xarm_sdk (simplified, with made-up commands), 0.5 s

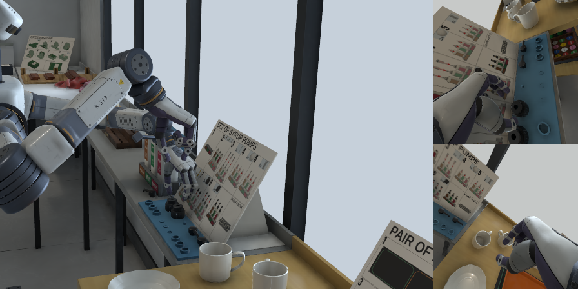R 419 -424 313, 0 1 -100, 100 0 0, 11, tips 15 28 124, 15 65 125, 7 43 74, -10 40 66, -22 39 59. L 556 -35 82, 0 0 -100, -50 87 0, 52, tips 15 -13 124, 24 -80 125, 6 -80 125, -10 -40 66, -21 -39 60. Base. Camera 37 -1600 659, 36 90 -25, 93 -37 4
right.set_servo_cartesian([419.5, -424.1, 312.7, 179.8, -0.3, 89.9])
right.set_gripper_position(101)
right.move_thumb(15.3, 28.0, 124.3)
right.move_index(15.3, 65.4, 125.1)
right.move_middle(6.6, 43.5, 74.4)
right.move_ring(-10.1, 40.2, 66.0)
right.move_little(-21.6, 39.4, 59.5)
left.set_servo_cartesian([555.7, -35.3, 82.5, -180.0, -0.2, -150.1])
left.set_gripper_position(460)
left.move_thumb(14.8, -13.3, 124.1)
left.move_index(23.7, -80.2, 125.4)
left.move_middle(6.1, -80.3, 125.2)
left.move_ring(-10.3, -40.2, 65.8)
left.move_little(-20.8, -38.8, 59.6)
base.move(0.0, 0.0, 0.0)

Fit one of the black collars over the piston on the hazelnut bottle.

right.set_servo_cartesian([419.4, -424.3, 312.4, 179.8, -0.3, 89.9])
right.set_gripper_position(103)
right.move_thumb(15.3, 27.5, 124.3)
right.move_index(15.2, 65.1, 125.1)
right.move_middle(6.5, 43.6, 74.2)
right.move_little(-21.4, 39.4, 59.6)
left.set_servo_cartesian([554.2, -36.4, 48.2, -179.9, -0.2, -150.1])
left.set_gripper_position(459)
left.move_thumb(14.9, -13.4, 124.2)
left.move_index(23.7, -80.3, 125.4)
left.move_middle(6.1, -80.1, 125.2)
left.move_ring(-10.4, -40.3, 65.8)
left.move_little(-20.4, -38.8, 59.6)
base.move(0.0, -0.1, 0.0)
